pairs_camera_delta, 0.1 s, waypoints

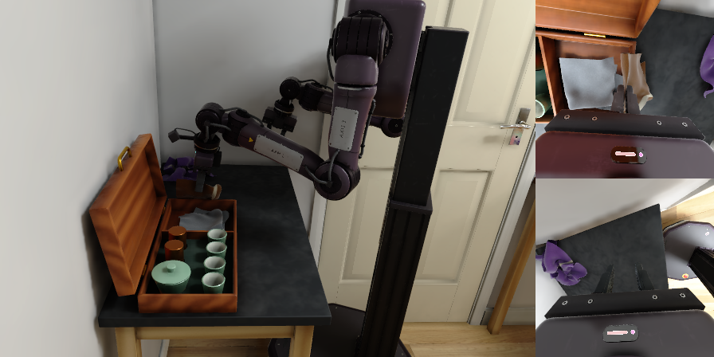R 12 -120 1430, -30 85 42, 94 33 1, 37. L -192 22 1145, -22 85 47, -6 -50 86, 4. Base. Camera 600, 6 -91 -41

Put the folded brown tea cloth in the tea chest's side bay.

R: position x=+0 y=-1 z=+1 rotation rx=+0.2 ry=-0.1 rz=+0.3 | L: position x=+1 y=+21 z=-18 rotation rx=+0.0 ry=-0.3 rz=+2.3 grip=+1 | base forward=+0 left=+0 turn_left=+0.0
